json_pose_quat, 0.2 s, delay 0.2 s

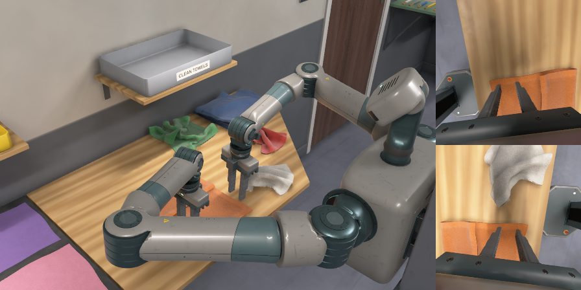R 523 24 56, 5 0 -100, -100 8 -5, 40. L 524 253 55, 5 1 -100, 100 3 5, 40. Base. Camera -207 891 1015, 57 -60 -56, -73 -69 0
{"right": {"position": [0.523, 0.024, 0.056], "rotation": [0.019, -0.677, 0.735, -0.017], "gripper": 0.040}, "left": {"position": [0.524, 0.253, 0.055], "rotation": [0.014, 0.697, 0.717, 0.020], "gripper": 0.040}, "base": [0.000, 0.000, 0.000]}

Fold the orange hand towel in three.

{"right": {"position": [0.477, 0.023, 0.020], "rotation": [0.018, -0.678, 0.735, -0.021]}, "left": {"position": [0.483, 0.252, 0.019], "rotation": [0.016, 0.697, 0.716, 0.020]}}
